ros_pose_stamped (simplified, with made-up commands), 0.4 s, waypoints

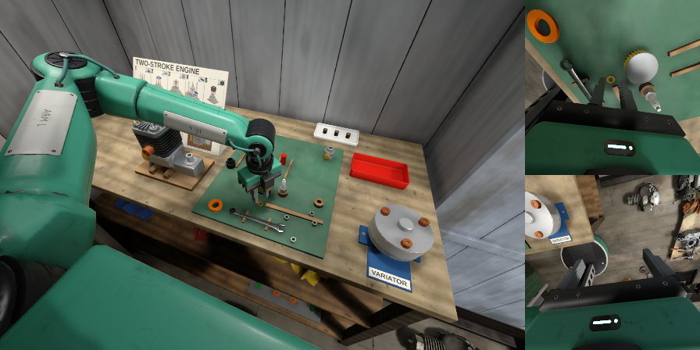R 397 -424 253, 0 0 -100, 0 -100 0, 110. L 487 180 47, 0 0 -100, 83 -55 0, 27. Base. Head 22 46. Camera 129 29 547, 64 26 -73, 37 -93 0
right_pose: {position: {x: 0.3973, y: -0.4238, z: 0.2534}, orientation: {x: -1.000, y: 0.000, z: 0.001, w: 0.001}}
right_gripper: {position: 0.1100}
left_pose: {position: {x: 0.4873, y: 0.1804, z: 0.0475}, orientation: {x: 0.881, y: 0.473, z: 0.001, w: 0.000}}
left_gripper: {position: 0.0267}
base: {forward: 0.0000, left: 0.0000, turn_left: 0.000}
head: {pan: 0.381, tilt: 0.810}

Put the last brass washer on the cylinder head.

right_pose: {position: {x: 0.3974, y: -0.4237, z: 0.2534}, orientation: {x: -1.000, y: 0.000, z: 0.000, w: 0.000}}
left_pose: {position: {x: 0.4842, y: 0.1810, z: 0.0206}, orientation: {x: 0.881, y: 0.473, z: 0.001, w: 0.000}}
head: {pan: 0.379, tilt: 0.810}
